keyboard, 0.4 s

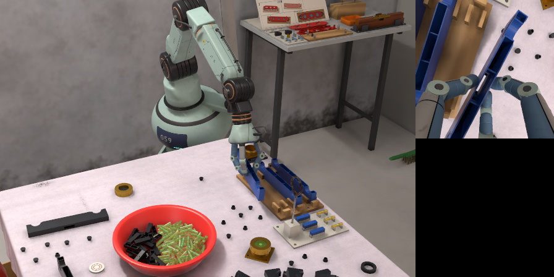R 133 980 1584, 12 92 -36, -95 1 -30, 17, tips 0 -19 147, 12 9 145, -12 10 145. Base. Camera 1068, 1 48 88, 100 -1 0

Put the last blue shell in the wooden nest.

> d43 f22 s5 k3 q7 x15
